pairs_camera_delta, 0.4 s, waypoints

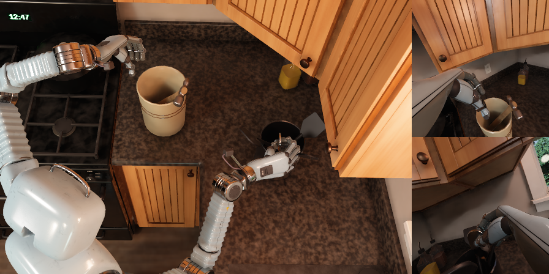R 236 18 1345, 11 -53 84, 98 -9 -19, 0, tips 15 78 126, 23 95 127, 6 95 126, -11 92 122, -28 95 106. L -210 -217 1266, 37 58 72, -30 81 -50, 45, tips 16 -58 127, 25 -120 127, 6 -120 128, -11 -120 122, -28 -124 106. Camera 1413, 4 -52 -86

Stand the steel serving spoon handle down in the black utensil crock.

R: position x=-1 y=+0 z=+1 grip=+2 thumb thumb_x=+0 thumb_y=-2 thumb_z=-1 index index_x=+0 index_y=+2 index_z=+0 middle middle_x=+0 middle_y=+2 middle_z=+0 ring ring_x=+0 ring_y=+2 ring_z=+0 little little_x=+0 little_y=+2 little_z=+0 | L: grip=-1 thumb thumb_x=+0 thumb_y=+1 thumb_z=+0 index index_x=+0 index_y=+0 index_z=+0 ring ring_x=+0 ring_y=+1 ring_z=+0 little little_x=+0 little_y=+0 little_z=+0
